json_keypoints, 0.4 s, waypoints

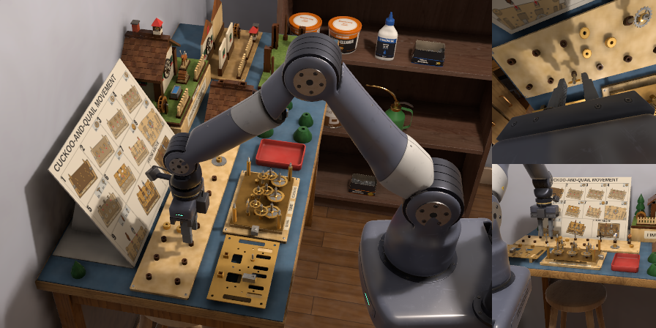R 545 -97 54, -1 0 -100, -24 -97 0, 31. Camera 461 956 1160, -3 -76 -65, -100 3 0
{"arm": {"points": [546.2, -96.8, 174.4, 551.0, -72.0, 54.3, 538.8, -121.5, 54.5]}}

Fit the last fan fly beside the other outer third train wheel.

{"arm": {"points": [545.2, -97.0, 174.7, 549.4, -78.4, 54.7, 540.3, -115.2, 54.6]}}
